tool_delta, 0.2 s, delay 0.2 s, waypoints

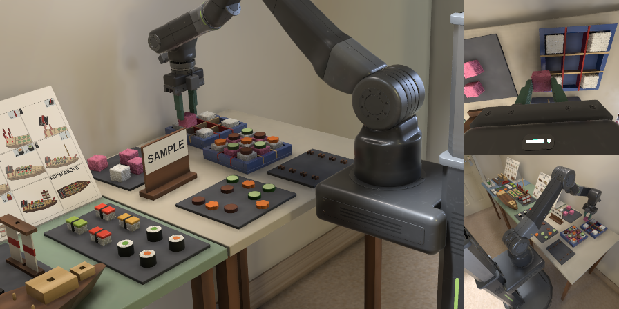R -170 703 2036, 0 100 -1, 69 1 72, 37. Base. Camera 800, -2 38 93, 100 6 0

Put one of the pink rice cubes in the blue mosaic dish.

R517533511499500504497 B500500500
